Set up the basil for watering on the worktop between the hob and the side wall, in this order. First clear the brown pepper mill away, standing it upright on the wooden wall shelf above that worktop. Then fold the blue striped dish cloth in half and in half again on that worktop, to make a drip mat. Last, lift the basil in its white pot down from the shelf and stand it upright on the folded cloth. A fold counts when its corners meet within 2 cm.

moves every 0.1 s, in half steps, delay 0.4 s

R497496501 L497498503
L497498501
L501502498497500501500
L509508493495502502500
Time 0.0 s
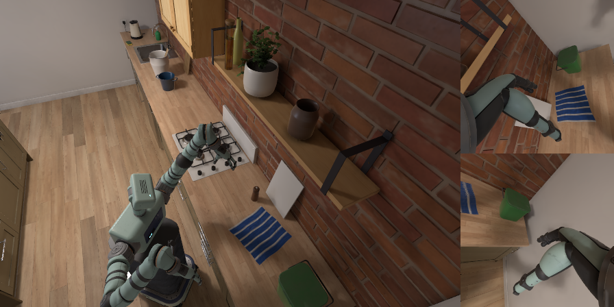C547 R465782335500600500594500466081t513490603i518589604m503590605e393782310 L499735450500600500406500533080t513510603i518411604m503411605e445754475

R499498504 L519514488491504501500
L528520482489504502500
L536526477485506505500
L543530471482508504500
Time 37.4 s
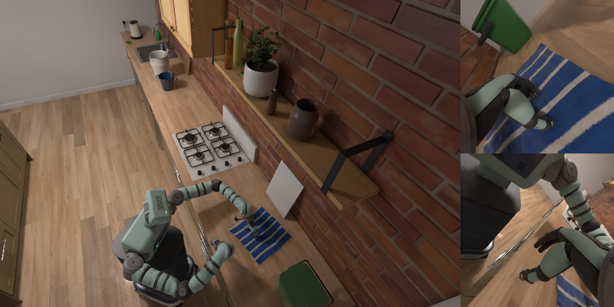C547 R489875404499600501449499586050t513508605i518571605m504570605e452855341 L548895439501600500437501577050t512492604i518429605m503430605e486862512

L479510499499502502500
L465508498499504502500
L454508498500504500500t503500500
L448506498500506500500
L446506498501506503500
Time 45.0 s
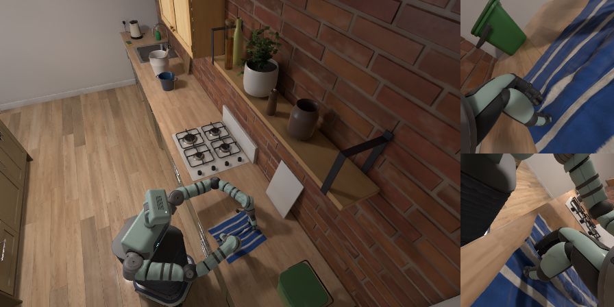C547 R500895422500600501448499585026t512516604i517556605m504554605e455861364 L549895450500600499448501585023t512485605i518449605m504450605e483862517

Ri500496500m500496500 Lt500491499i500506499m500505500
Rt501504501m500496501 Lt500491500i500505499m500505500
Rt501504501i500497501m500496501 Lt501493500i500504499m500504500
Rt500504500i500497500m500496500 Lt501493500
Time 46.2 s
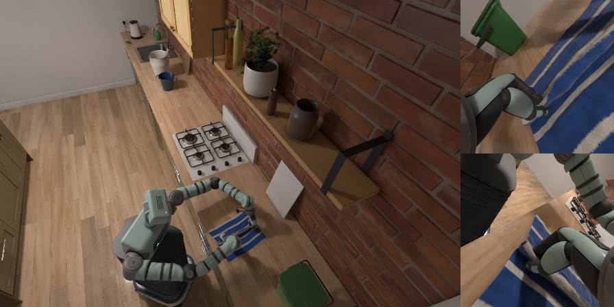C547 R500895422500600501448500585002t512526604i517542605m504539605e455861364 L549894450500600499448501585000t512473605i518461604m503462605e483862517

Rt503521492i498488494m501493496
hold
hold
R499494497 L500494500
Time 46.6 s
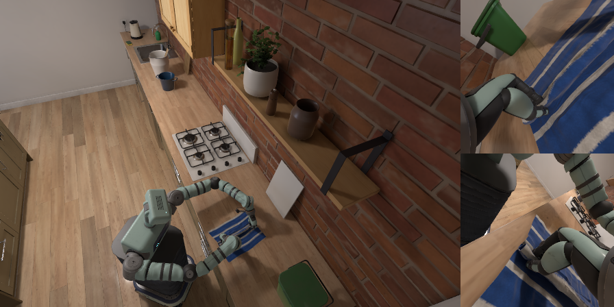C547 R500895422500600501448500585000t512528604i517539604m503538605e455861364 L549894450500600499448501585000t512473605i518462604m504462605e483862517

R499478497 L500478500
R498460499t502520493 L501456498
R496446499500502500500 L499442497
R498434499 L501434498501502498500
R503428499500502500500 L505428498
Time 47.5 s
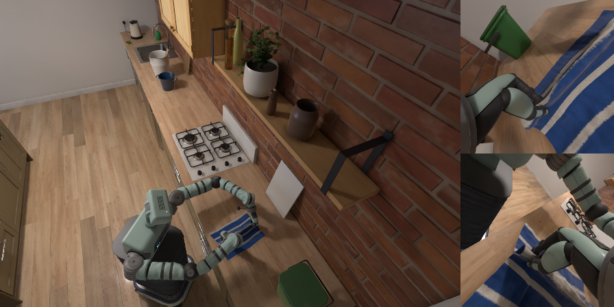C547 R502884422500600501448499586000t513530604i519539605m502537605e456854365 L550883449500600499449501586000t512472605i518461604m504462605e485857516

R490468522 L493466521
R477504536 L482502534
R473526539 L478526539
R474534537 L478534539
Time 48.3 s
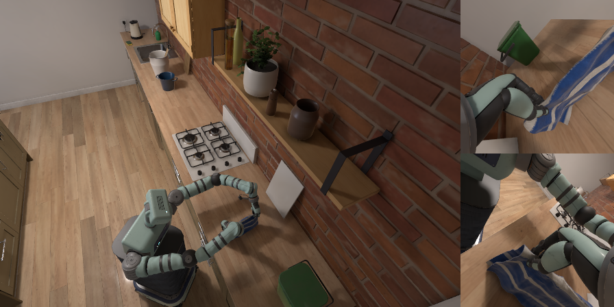C547 R502866430500600500450500587000t513530604i519539605m503537605e455841375 L551866456500600499451501587000t512472605i518461604m504462605e485848516

R470538542e497522514 L472540543
R471538541e499510510 L472540543
R475534536e498504512 L476536538
R479530531e497502514 L480530533
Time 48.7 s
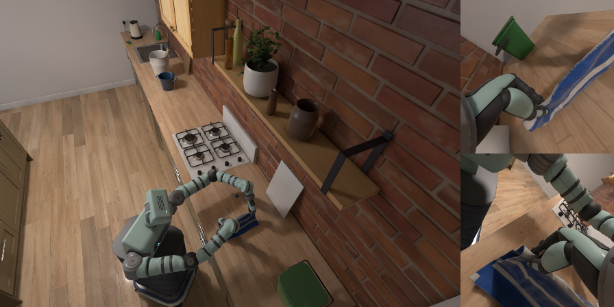C547 R496875439500600500450500587000t513530604i519539605m503537605e456848376 L545874465500600499451501587000t512472605i518461604m504462605e477851526

R479526529e497500514 L481526529
R479526529e497500516 L481526529
R480526527e497500516 L481526529
R481524525e496502518 L481524529
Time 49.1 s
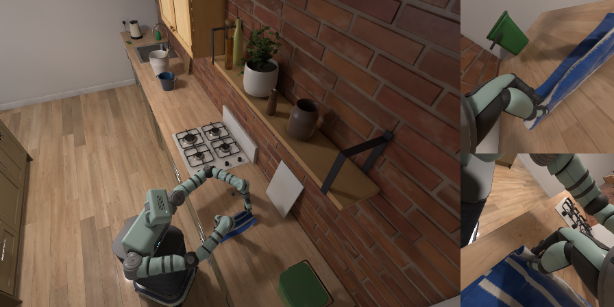C547 R491884449500600500451500587000t513530604i519539605m503537605e456851378 L540883475500600499451501587000t512472605i518461604m504462605e469851534

R481520523e495512520 L482522526
R484516520e493522519 L484516520
R490510511 L490510511
hold
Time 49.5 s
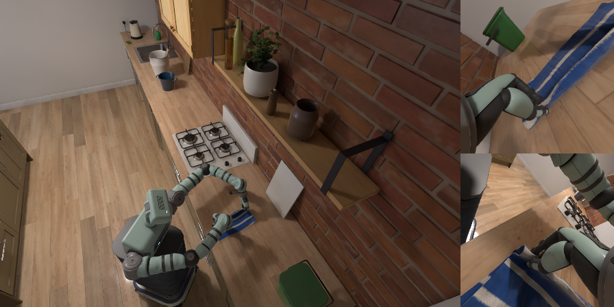C547 R487891456500600500450500587000t513530604i519539605m503537605e455851381 L536891482500600499451501587000t512472605i518461604m504462605e462850540

R497498497
hold
hold
hold
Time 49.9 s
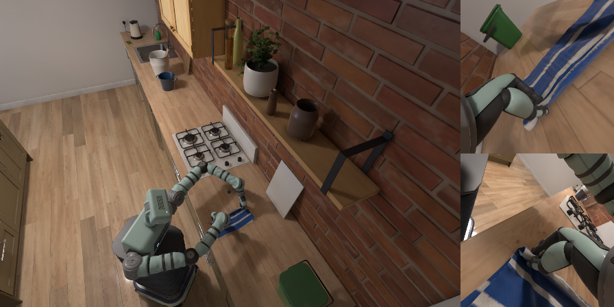C547 R485895460500600500451500587000t513530604i519539605m503537605e454854383 L534894486500600499451501587000t512472605i518461604m504462605e460849542

R502488488 L501488490
R506478477e503480486 L507478479
R511466464e505478479 L512466466
R516456455 L515456457
R517452453 L517450451
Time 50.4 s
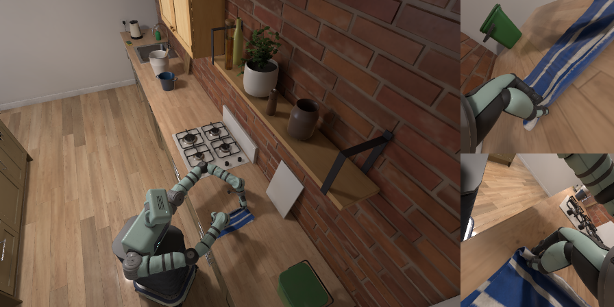C547 R485895460500600500451500587000t513530604i519539605m503537605e454854383 L534894486500600499451501587000t512472605i518461604m504462605e460849542

R515448450 L517446451
R516444448 L518442449
R517438445 L519438445
R518436443 L518434443
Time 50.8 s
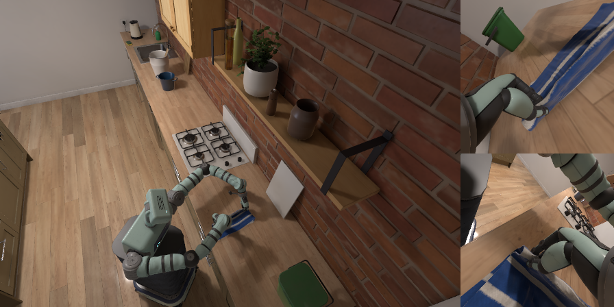C547 R488888453500600501451499587000t513530604i519539605m503537605e456850378 L537888479500600499451501587000t512472605i518461604m504462605e465850538

R518436443e498476489 L517434445
R517438447e497482497 L519438447
R517444451e495482502 L519442452
R519448454 L520446456
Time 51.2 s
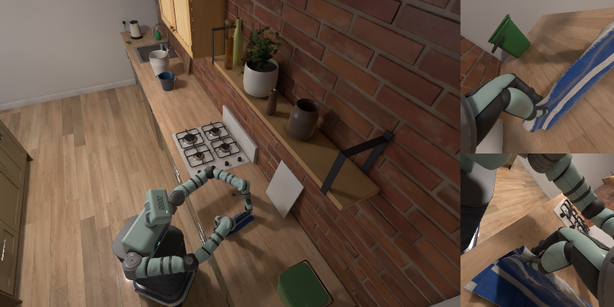C547 R493876442500600501451499587000t513530604i519539605m503537605e456844371 L542876468500600499451501587000t512472605i518461604m504462605e474851530

R517450457 L519450458
R516454461 L518454462
R511464468 L513462469
R505484480 L507480481
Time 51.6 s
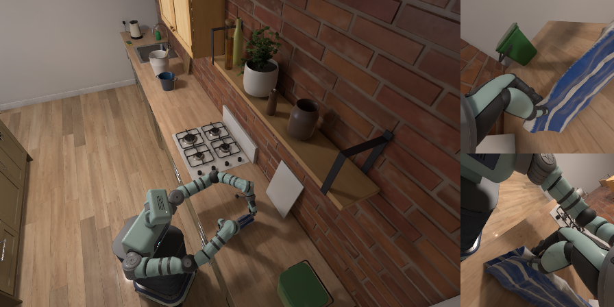C547 R497863430500600501451499587000t513530604i519539605m503537605e456839369 L546863456500600499451500587000t512472605i518461604m504462605e483847518

R498502493 L501500492
R494516500 L497516501
R490526503 L494524504
R489528507 L491526507
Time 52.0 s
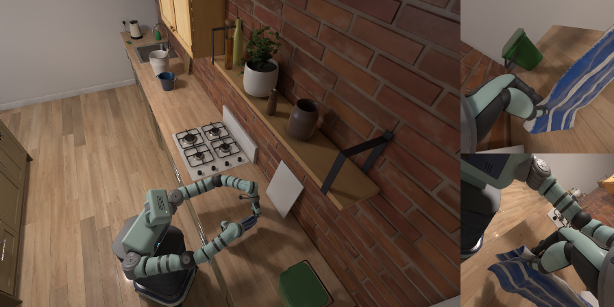C547 R502854422500600501451499587000t513530604i519539605m503537605e454832372 L551854448500600499451500587000t512472605i518461604m504462605e488842508

R485528512 L488528515
R479530522 L483530524
R476532532 L478532532
R475534536 L477534536
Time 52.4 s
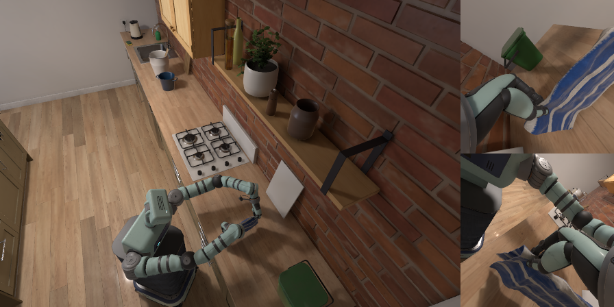C547 R502857422500600500451500587000t513530604i519539605m503537605e455835371 L551857448500600499451501587000t512472605i518461604m504462605e488844508

R475536536 L477534536
R474536537 L474536537
R473536539 L473536541
R471538541 L472538543
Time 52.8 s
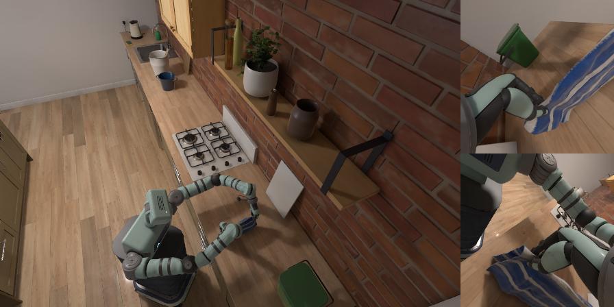C547 R499864427500600500451500587000t513530604i519539605m503537605e456841368 L548864453500600499451501587000t512472605i518461604m504462605e485848516

R471538541 L472538543
R471538541 L474538544
R473536541 L475536542
R477532536 L477532536
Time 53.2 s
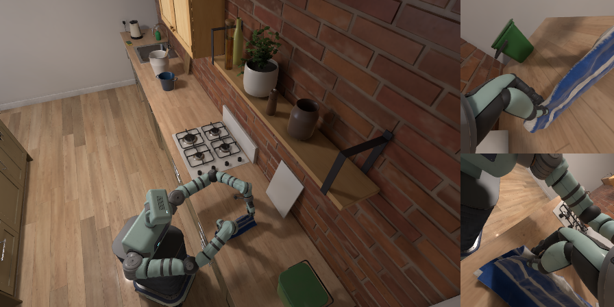C547 R494874437500600500450500587000t513530604i519539605m503537605e456850370 L543874463500600499451501587000t512472605i518461604m504462605e476851528

R479526531 L478526532
R478524526e497510514 L481524529
R480524527e497498509 L482524527
R480524527e498496512 L482524527e480488514
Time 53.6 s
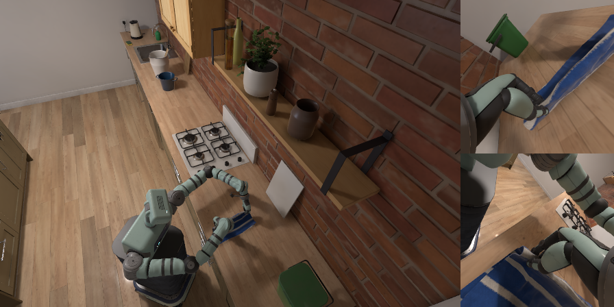C547 R489882445500600500450500587000t513530604i519539605m503537605e456855373 L538882471500600499451501587000t512472605i518461604m504462605e469851534

R481524525e499498515 L482524527
R483520524e497494514 L482522526
R484516520e498492512 L484516522
R490508511 L492506512
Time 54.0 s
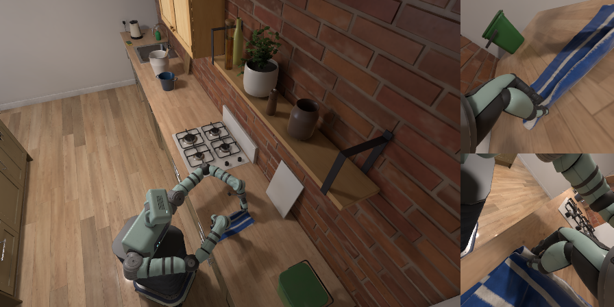C547 R485889452500600500450500587000t513530604i519539605m503537605e455857376 L534889478500600499451501587000t512472605i518461604m504462605e463850539

L495500502
hold
L498498499
R497498497
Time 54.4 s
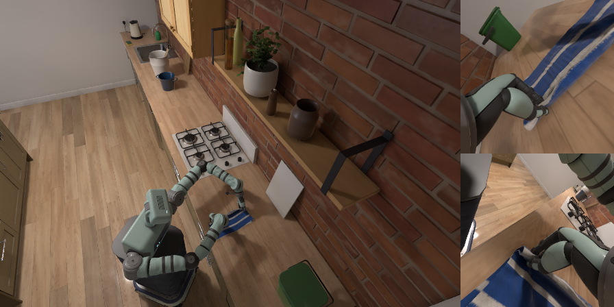C547 R481894458500600500451500587000t513530604i519539605m503537605e455855379 L530894484500600499451501587000t512472605i518461604m504462605e458846542

Lt502477491
Rt501512495i498495497m501501499 Lt502485494i499505497m499499498
R496496499t500499499i499508501m500513501e499490502 L498496499t501499498i500488502m499491499
Rt500489500i499521502m500520501e499486502 Lt500509499i500481501m499481501
R496494499t500486501i499519501 L497494501t500512500i500481501m500479501
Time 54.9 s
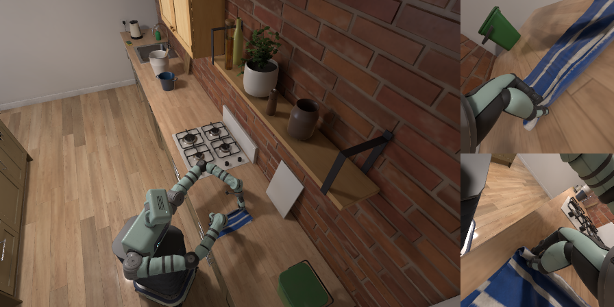C547 R481895458500600500451500587000t513530604i519539605m503537605e455855378 L530894484500600499451501587000t512472605i518461604m504462605e458846542

R496494499i499516500m501512500e499490502 L496494501i500485500m500485501
R496492499t500494501i499506499m501507500e501486504 L496492499i500493500
R496484501t500498500 L496484501t500502500
R495478502t500501500i500499500m500501500 L495474502
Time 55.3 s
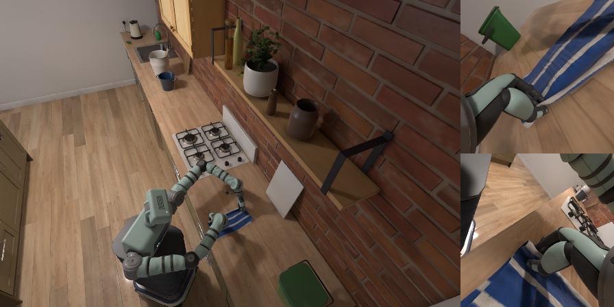C547 R481894458500600500451500587012t513526604i519551606m503551605e455853378 L531894484500600499451501587011t513474604i518449606m503450605e458846542

R495472502t500500499i500501500m500501500 L494470504t500501500i500499500m500499500
R495468502t500499500m500502500 L495464502t500502500i500498500m500498500
R496458501t500496500i500504500m500505500 L493452502t500504500i500495500m500495500
R493448495500502500500t500497500i500502500m500503500 L492444499500496500500t500502500i500498500m500498500
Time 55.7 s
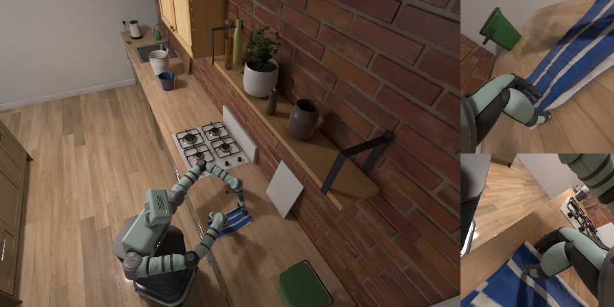C547 R481892458500600500451500587030t513518605i518561605m503560605e455851378 L530892484500600499451501587030t513482604i518439606m503439605e458845542

R490452473500508500500t500496500i500504500m500504500 L491458490500484500500t500504500i500497500m500496500
R487460447500514500500 L488478481500474500500t500502500m500498500
R485470423500518500500i500502500e501480407 L486490474500468500500t500503500i500498500
R484478407502520501500e494482392 L487496470500464500500i500498500m500499500
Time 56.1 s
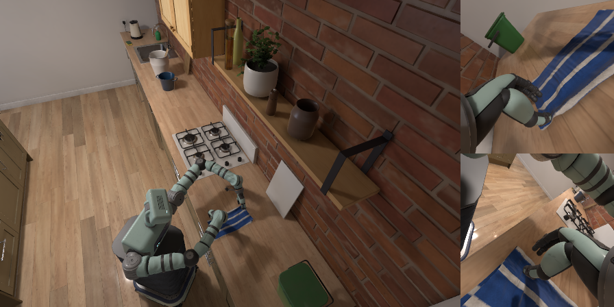C547 R481885459500600500451500587034t512516604i518563605m503563606e455847379 L530884485500600499450501587035t513485604i518436606m503436605e457841542

R482480400499522502500 L488498468500462500500m500499500
R483480398499522502500 L487498470500462500500
R482480400499522502500 L487498472500464500500m500499500
R482482400499522502500 L487498472500464500500t500501501i500499500m500499500
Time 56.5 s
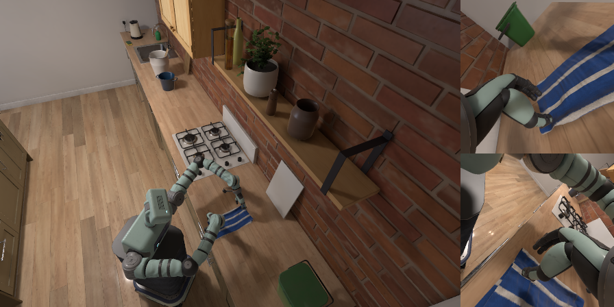C547 R478877444501600501463499593040t512513604i518566605m503566606e455840358 L528880480500600499431501572041t512487604i518434606m503434606e454834542

R483480398499524502500 L487498470500462500500t500501501
R483480398499524502500 L487498470500462500500t500501500i500499500m500499500
R485482399499522502500e440482419 L487498470500462500500i500499500
R485482399499522502500e435484426 L487498470500462500500t500501500i500499500m500499500
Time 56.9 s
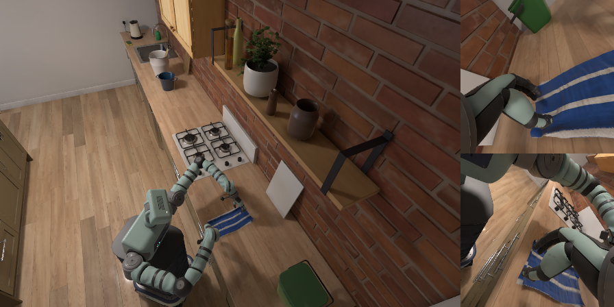C547 R475873422500600501480499598040t512513604i518566605m503566606e448838335 L525880474500600500414500550042t512488604i518433606m503433606e456836542

R482480400497522501500 L487498470501462498500
R482480400497522501500 L487498470501462498500t500501500i500499500m500499500
R483480398499524502500 L487498470500464500500
R483482398499524502500 L487498470500464500500t500501500i500499500m500499500
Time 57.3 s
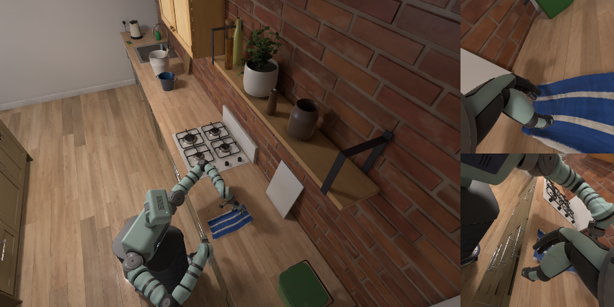C547 R472870402500600501495499600040t512513604i518566605m503566606e438835320 L523880468500600500404500527044t512489605i518432606m503432606e461840539

R485482399497522501500 L487498470500462500500
R486480402497522501500 L487498470500462500500i500499500m500499500
R487482412499520502500 L489498473500462500500
R486486427500516500500 L489498473500464500500t501501500i500499500m500499500
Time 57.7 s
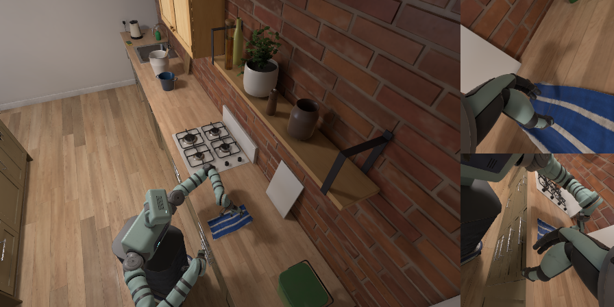C547 R469866381500600501513499599040t512513604i518566605m503566606e422833305 L521881462501600500400501499046t512490605i518431606m503431606e470845533

R490488445498512499500 L490498475500468500500
R494490464499508502500 L490498480500472500500
R495494483499504502500 L493498485500478500500
L495498490500484500500
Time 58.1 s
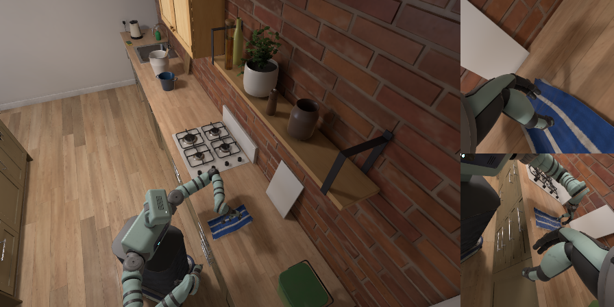C547 R466862360499600501529500596040t512513604i518566605m503566606e405832297 L519881455501600500404501471048t512491605i518431606m503431605e480845523

hold
L497496501500498500500
L497496501
hold
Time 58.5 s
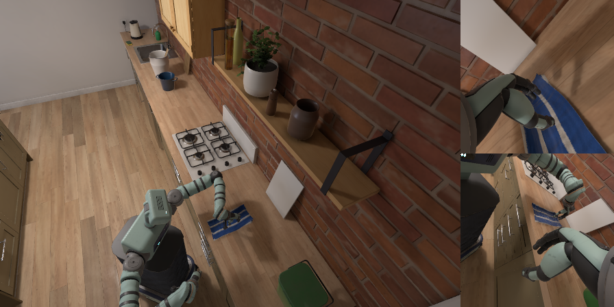C547 R465861353499600500534500594040t512513604i518566605m503566606e398831295 L518881450501600501412501452049t513492605i518430606m503430605e485840513

hold
hold
R499498502
R501498504
hold
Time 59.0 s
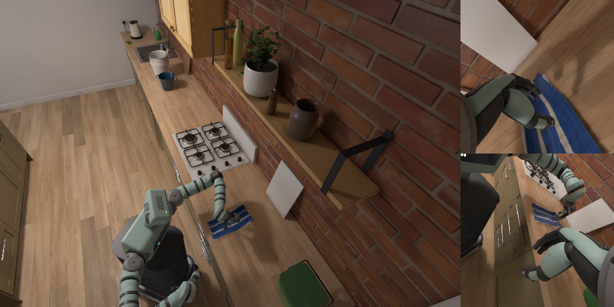C547 R465861354499600500534500594040t512513604i518566605m503566606e398831295 L517881450501600501413501451049t513492605i518430606m503430605e485839513

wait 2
L490506509e495494507
Re501494503 L481518519e489492519
R497496501 L473528529e485500524
L470534536
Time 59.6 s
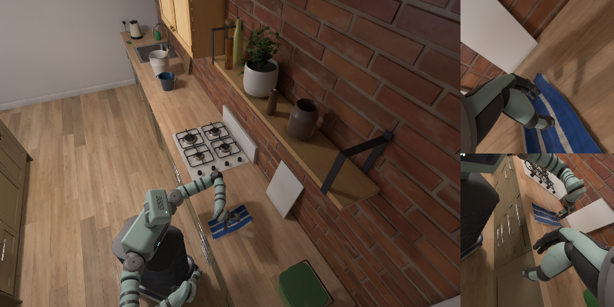C547 R465861354499600500534500594040t512513604i518566605m503566606e398832296 L517881450501600501413501451049t513492605i518430606m503430605e485839513

L474534531
L483532519499502502500
L493528508
L497524503500500500500
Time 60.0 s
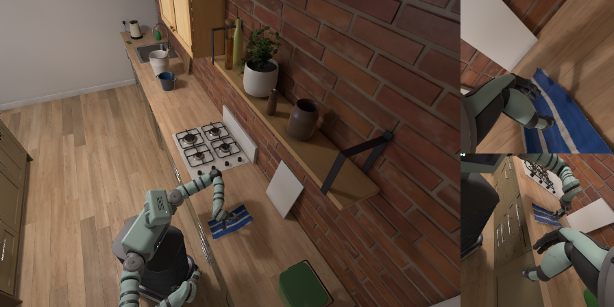C547 R465861354499600500534500594040t512513604i518566605m503566606e398830296 L513886455501600501413501451049t513492605i518430606m503430605e482839518

L497514501
hold
hold
Li499499500m500499500
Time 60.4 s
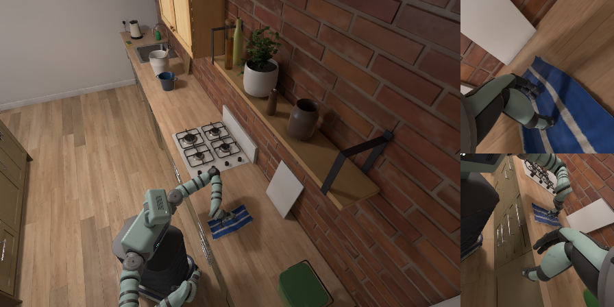C547 R465861354499600500534500594040t512513604i518566605m503566606e398830296 L511894459500600500412500452049t513492605i518430606m503430605e481842521

Lt499501500
L497506501
L497508501m501499500
hold
L499506502i500500499
hold
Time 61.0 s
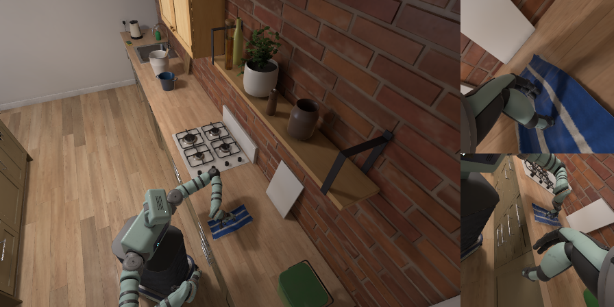C547 R465861354499600500533500594040t512513604i518566605m503566606e398830296 L510895458501600500412501452049t513491605i517430606m503430605e481842521

Lt499502500
Lm500500501
hold
Lt500498500i500504501m500502501
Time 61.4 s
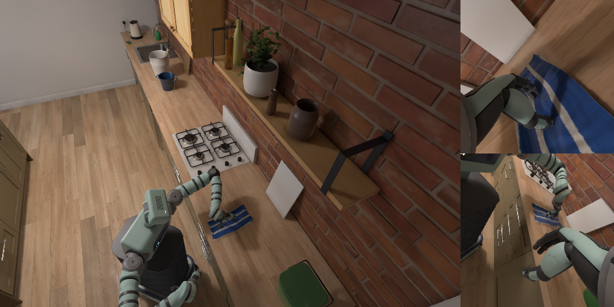C547 R465861354499600500534500594040t512513604i518566605m503566606e398830296 L510895458501600500412501452049t513491605i517429605m504429605e481842521

Lt500495500i500506501m500505501
hold
Li500505500m500505500
Lt500495500i500505500m500505500
Li500505500m500505500
Li500505500m500505500
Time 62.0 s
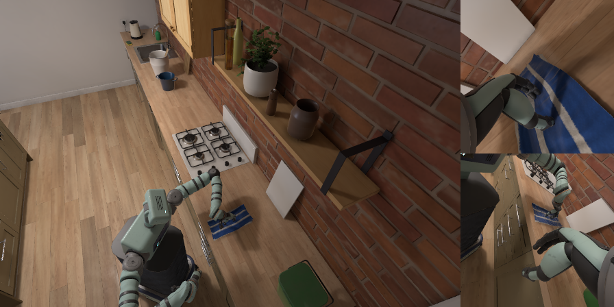C547 R465861354499600500533500594040t512513604i518566605m503566606e398830296 L511895458501600500412501452046t513491605i517432605m504432605e481842521

Lt500495500i500505500m500505500
Li500505500m500505500
Lt500495500i500505500m500505500
Lt500495500i500505500m500505500
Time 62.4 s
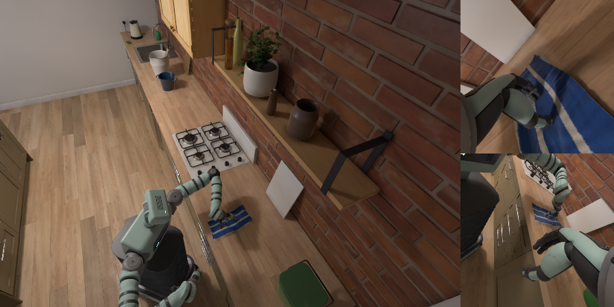C547 R465861354499600500534500594040t512513604i518566605m503566606e398830296 L510895458501600500412501452039t512489605i517437605m504437605e481842521

Lt500494500i500505500m500505500
Li500505500m500505500
Lt501494500i500505500m500505500
Lt501494500i500505500m500505500
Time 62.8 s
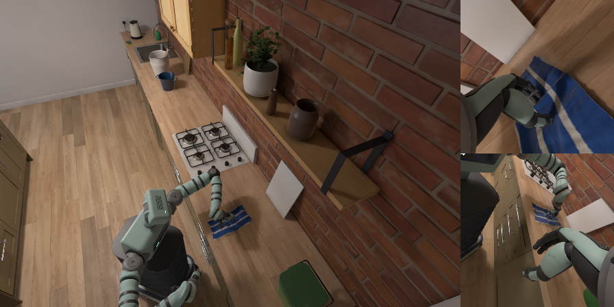C547 R465861354499600500534500594040t512513604i518566605m503566606e398830296 L510894458501600500412501452032t512487605i517441605m504442605e481842521

Lt501493500i500505500m500505500
L499506502t501493500i500505500m500505500
Lt500493500i500505500m500505500
Lt500492499i500505500m500505500
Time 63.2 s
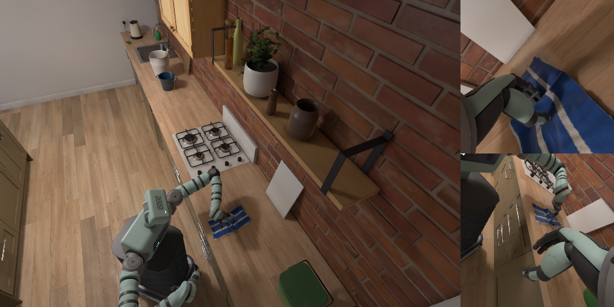C547 R465861354499600500534500594040t512513604i518566605m503566606e398830296 L510894458501600500412501452023t512483605i517447605m504448605e481842521

Lt500492499i500505500m500505500
Lt501492500i500505500m500505500
Li501505499m500505500
Li501505499m500505500
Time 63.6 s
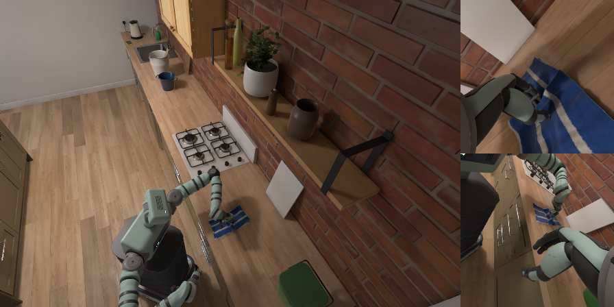C547 R465861354499600500534500594040t512513604i518566605m503566606e398830296 L510894458500600500412500452013t512479605i517453605m504453605e481842521

Lt501493498i500504499m500502499
Lt501485496i499508497m500504498
Lt502478492i498513494m500506496
Lt502476491i498513494m500507496
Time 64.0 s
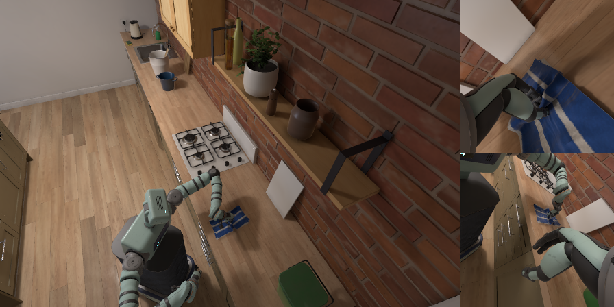C547 R465861354499600500533500594040t512513604i518566605m503566606e398830296 L510894458500600500412500452003t512474605i518458605m504458606e481842521

hold
Li499512494m501507497
hold
hold
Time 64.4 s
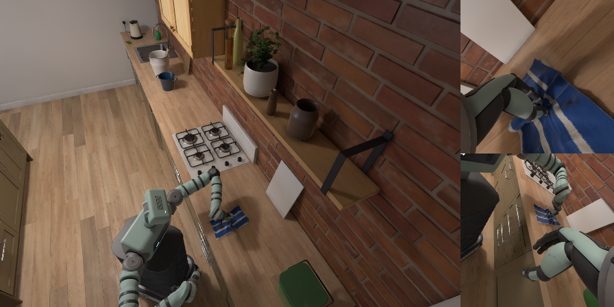C547 R465861354499600500534500594040t512513604i518566605m503566606e398830296 L510894458500600500412500452001t512473605i518460605m504459605e481842521

hold
hold
hold
L499492502
L497476501
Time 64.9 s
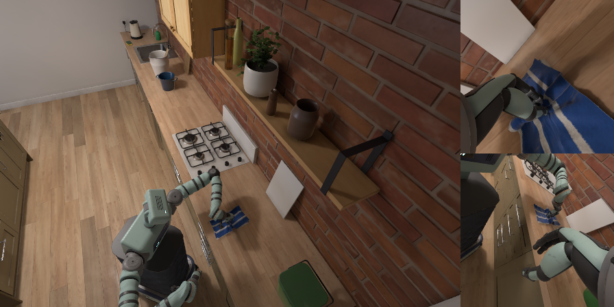C547 R465861354499600500534500594040t512513604i518566605m503566606e398830296 L510894458500600500412500452000t512472605i519461605m503459605e481842521

L495458496m501508496
L489446490
L480438478
L474434465
L470434458e508434454
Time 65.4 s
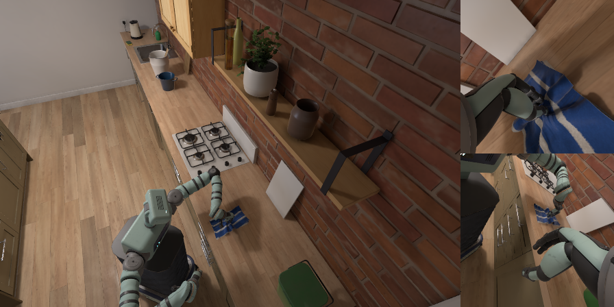C547 R465861354499600500534500594040t512513604i518566605m503566606e398830296 L511891458500600500412500452000t512472605i519461605m503460606e480841521

L470432453e501418449
L466428452e492414451
L464428453e485416448
L467432456e481426451
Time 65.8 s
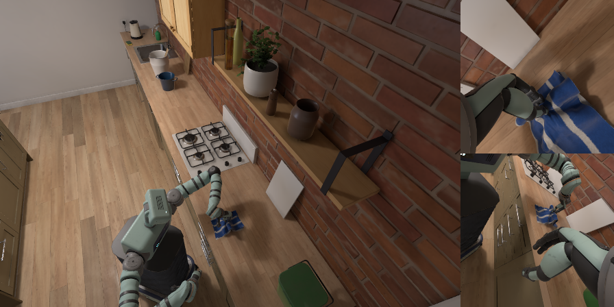C547 R465861354499600500534500594040t512513604i518566605m503566606e398830296 L506878453501600500412501452000t512472605i519461605m507459606e481832517

L470438460e481438459
L477452470e480452465
L484466479e484466479
L493482491e492484487
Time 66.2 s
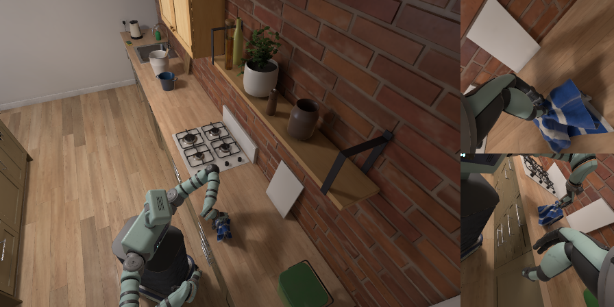C547 R465861354499600500533500594040t512513604i518566605m503566606e398830296 L498862441501600501413501451000t512472605i519461605m507459606e478809503

L496494499
hold
hold
hold
